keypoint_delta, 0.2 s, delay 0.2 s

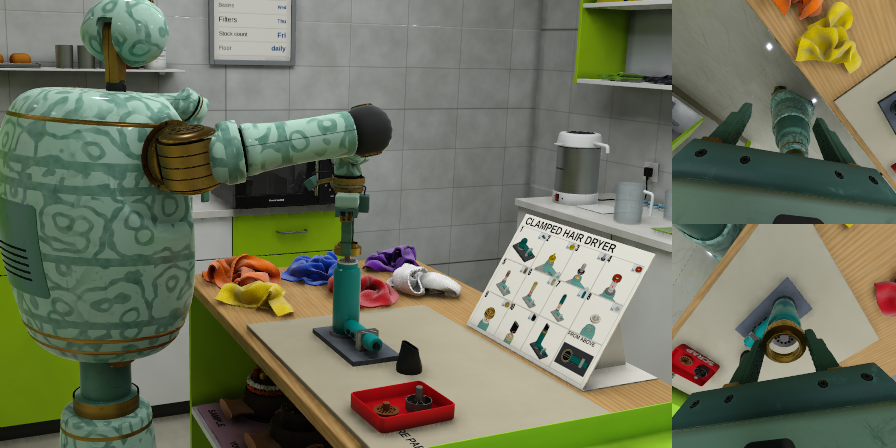R 35 424 1792, 1 100 -1, 9 1 100, 57. L -342 360 2016, -1 100 -1, 85 0 -53, 86. Base. Camera 647, 1 21 98, 100 -3 0

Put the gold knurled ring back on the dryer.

R500522500502501515499501486 L500500500 B500500500
